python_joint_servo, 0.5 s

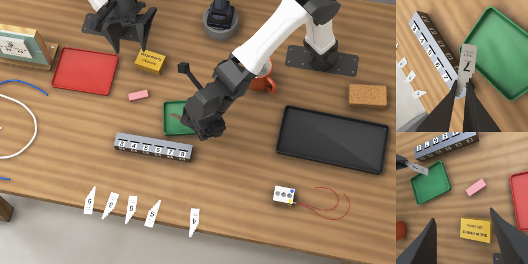R joints 65 -60 139 70 107 -119, 203 -198 156, 47 31 -83, 7 -95 -32, 75. L joints 39 12 105 35 82 79, 348 -20 96, 28 -41 -87, -54 68 -49, 15. Camera 992 239 1647, -37 -13 -92, -21 98 -5
right.servo_j([1.133, -1.047, 2.434, 1.229, 1.865, -2.077])
right.gripper.move(0.075)
left.servo_j([0.683, 0.203, 1.834, 0.604, 1.429, 1.385])
left.gripper.move(0.015)

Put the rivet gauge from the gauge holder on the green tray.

left.servo_j([0.634, 0.224, 1.917, 0.632, 1.254, 1.581])
left.gripper.move(0.011)
